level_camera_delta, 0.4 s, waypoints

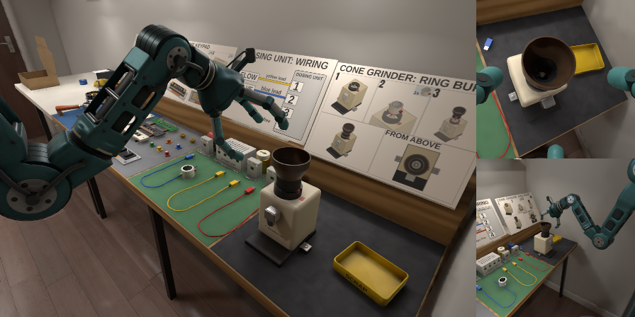R 40 234 523, 65 76 5, -3 9 -100, 110, tips 0 -63 153, 55 31 152, -55 32 152. Base. Camera 1355, 0 49 87, 100 1 0

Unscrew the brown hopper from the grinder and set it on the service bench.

R550530534442482529501t500500500i500500500m500500500 B500500500
